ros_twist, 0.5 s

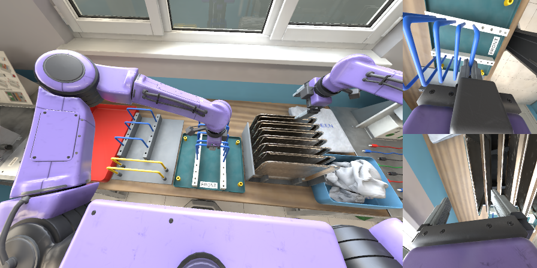R 553 -368 1114, 31 -1 -95, -95 1 -31, 94. L 383 -19 1013, 0 0 -100, -100 1 0, 8. Base. Head 5 58. Camera 119 6 1530, 53 5 -85, 9 -100 0

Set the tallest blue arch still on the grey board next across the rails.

right_twist: {linear: {x: 0.000, y: 0.000, z: 0.000}, angular: {x: 0.00, y: 0.00, z: 0.00}}
right_gripper: {position: 0.094}
left_twist: {linear: {x: -0.001, y: 0.000, z: -0.021}, angular: {x: 0.00, y: 0.00, z: 0.00}}
left_gripper: {position: 0.000}
cmd_vel: {linear: {x: 0.000, y: 0.000}, angular: {z: 0.000}}
head: {pan: 0.00, tilt: 0.00}
